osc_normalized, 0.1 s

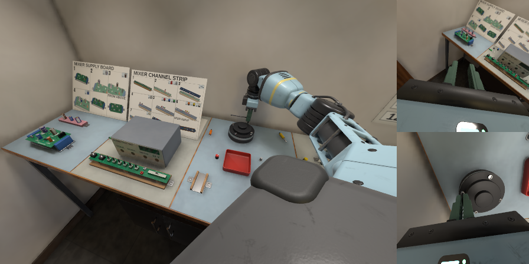R 481 -664 88, -1 -1 -100, -50 86 0, 4. L 551 350 263, 85 -34 -41, -37 -93 0, 25. Base. Head -40 40. Camera 153 -55 534, 59 -49 -64, -64 -76 0

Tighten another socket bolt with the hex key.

[-0.001, 0.002, -0.002, 0.006, 0.007, 0.295, 0.99, 0.000, 0.000, 0.000, 0.000, 0.000, 0.000, 0.54, 0.000, 0.000, 0.000, 0.000, 0.000]
